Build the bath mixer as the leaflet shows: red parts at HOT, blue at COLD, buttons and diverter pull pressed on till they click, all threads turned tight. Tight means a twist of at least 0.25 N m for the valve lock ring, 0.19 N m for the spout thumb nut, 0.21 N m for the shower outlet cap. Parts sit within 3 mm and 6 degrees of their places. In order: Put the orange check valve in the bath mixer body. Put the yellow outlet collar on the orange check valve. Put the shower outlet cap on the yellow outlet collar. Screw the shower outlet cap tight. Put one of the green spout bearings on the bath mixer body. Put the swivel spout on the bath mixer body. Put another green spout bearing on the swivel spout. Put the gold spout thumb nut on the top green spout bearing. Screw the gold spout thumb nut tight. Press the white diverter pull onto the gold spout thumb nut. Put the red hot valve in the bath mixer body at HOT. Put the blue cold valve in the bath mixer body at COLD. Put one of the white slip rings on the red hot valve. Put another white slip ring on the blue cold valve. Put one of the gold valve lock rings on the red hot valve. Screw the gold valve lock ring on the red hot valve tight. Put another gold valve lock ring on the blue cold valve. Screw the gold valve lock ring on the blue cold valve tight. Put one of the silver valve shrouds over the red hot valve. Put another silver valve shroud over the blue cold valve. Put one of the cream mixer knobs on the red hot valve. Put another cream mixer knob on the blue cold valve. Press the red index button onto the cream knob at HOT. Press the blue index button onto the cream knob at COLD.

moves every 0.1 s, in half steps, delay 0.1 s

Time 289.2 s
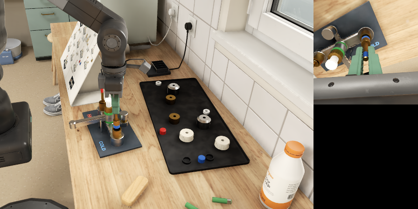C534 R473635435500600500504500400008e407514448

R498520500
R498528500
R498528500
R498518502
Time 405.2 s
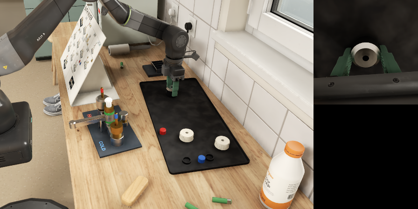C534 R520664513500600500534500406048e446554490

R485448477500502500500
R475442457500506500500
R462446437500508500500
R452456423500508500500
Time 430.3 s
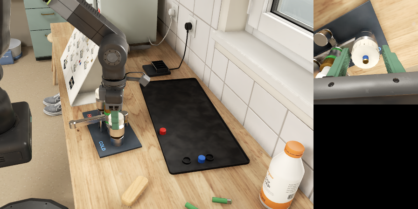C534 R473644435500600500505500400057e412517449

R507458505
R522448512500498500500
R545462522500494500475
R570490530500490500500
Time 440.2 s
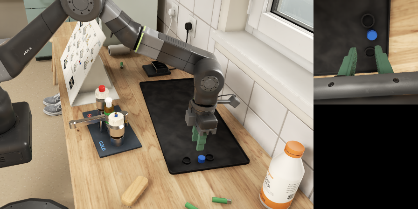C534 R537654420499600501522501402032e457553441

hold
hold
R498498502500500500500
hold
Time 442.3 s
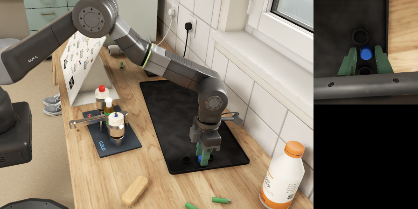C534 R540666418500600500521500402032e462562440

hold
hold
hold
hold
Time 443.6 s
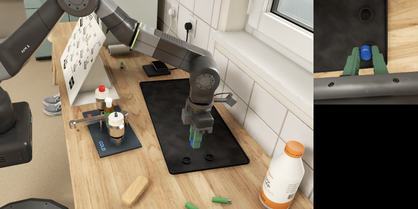C534 R531650420500600500519500402021e453549441

R407458525500506502500
R403464525500506502500
R400468526500508500500
R400472526500508500500
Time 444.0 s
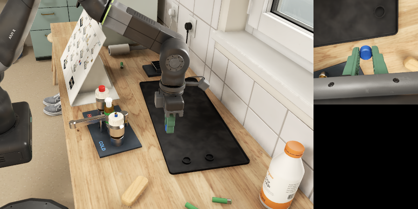C534 R511641425500600500513500401021e438532444

R400474526500506502500
R400474526500506502500
R403472525500506500500
R409474522500506500500
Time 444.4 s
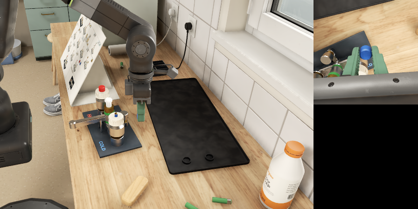C534 R489636431500600500508500400021e420521447

R422480520502506502500
R443486515502504502500
R460488510500502500500
R479494505
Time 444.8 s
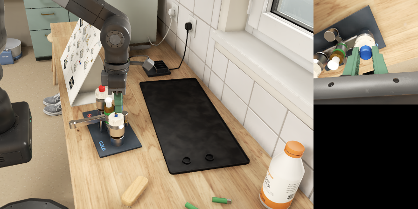C534 R474631435500600500505500400021e404513448

hold
hold
hold
R498498502
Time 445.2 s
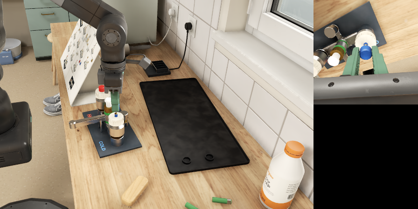C534 R473631435500600500505500400021e403513448

hold
R498502502
R498510500
R498514500
R498516500
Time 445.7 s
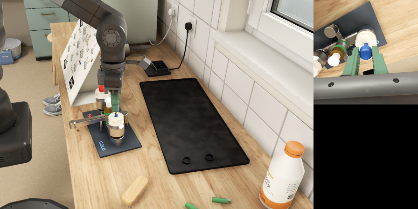C534 R473633435500600500505500400021e404513448

R498516500
R498516500
R498516502500502500500
R498518502
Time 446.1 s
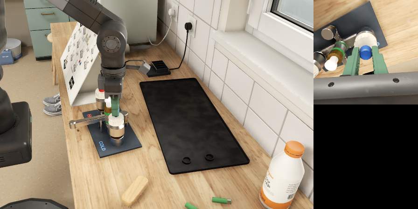C534 R473636435500600500505500400021e406514448

R498518502
R498514502
R496512501
hold
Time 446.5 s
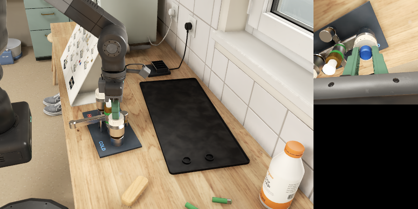C534 R473638435500600500504500400021e408515448

R496508501
R496496501
R496492501
hold
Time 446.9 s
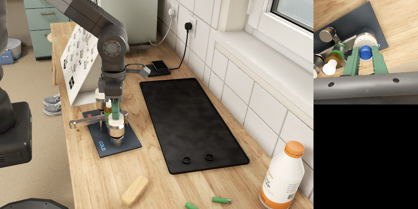C534 R473638435500600500504500400021e408515448

hold
R496490501500498500511
hold
R496490501500500500500
hold
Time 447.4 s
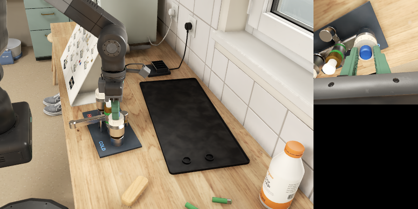C534 R473638435500600500504500400032e408515448

R500492502
R500478500
R496458497500500500540
R489440490500500500540
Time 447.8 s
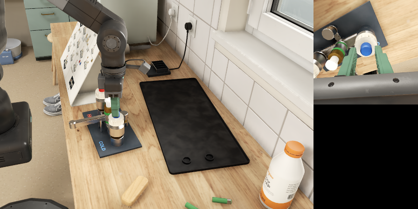C534 R473634435500600500504500400042e406514448

R478436476500500500537
R464442458
R453450444
R446458436
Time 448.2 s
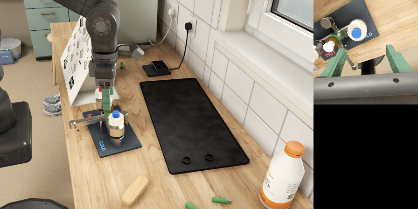C534 R466620426500600500504500400084e391510446

R447466439
R452472446
R463478455
R473484467
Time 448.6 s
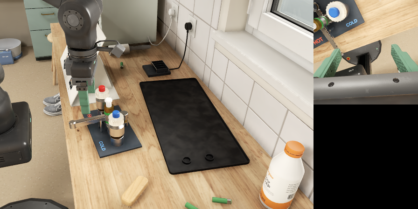C534 R457614415501600500504500400090e383508444

R483492481
R491496492
hold
hold
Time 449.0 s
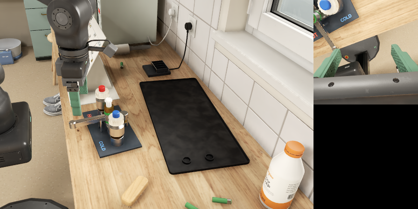C534 R454612412500600500504500400090e380508444

hold
hold
R500500500
R502502500
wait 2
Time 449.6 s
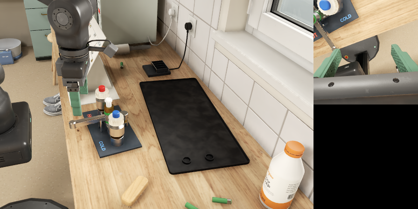C534 R454613412500600500504500400090e381508444

hold
hold
hold
hold
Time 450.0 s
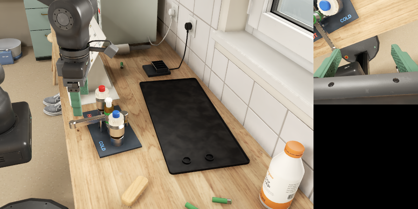C534 R454613412500600500504500400090e381508444

hold
hold
hold
hold
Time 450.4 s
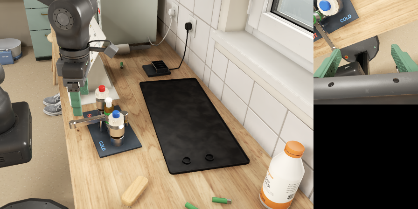C534 R454613412500600500504500400090e381508444

done
